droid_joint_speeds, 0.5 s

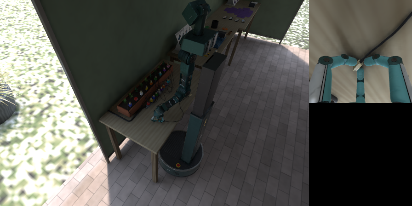R joints -73 -9 90 -35 -103 -51, 210 178 820, 9 6 -99, -56 83 0, 21, tips 0 -19 136, 16 9 136, -16 9 136. Torso joints 832. Base. Camera -375 1015 2154, 40 -55 -73, -81 -58 -1

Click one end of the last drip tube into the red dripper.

[0.00, 0.00, 0.00, 0.00, 0.00, 0.00, 0.89, 0.000, -0.004, 0.000, -0.008, -0.005, 0.000, -0.003, 0.001, 0.001, 0.000, 0.000, 0.000, 0.000]
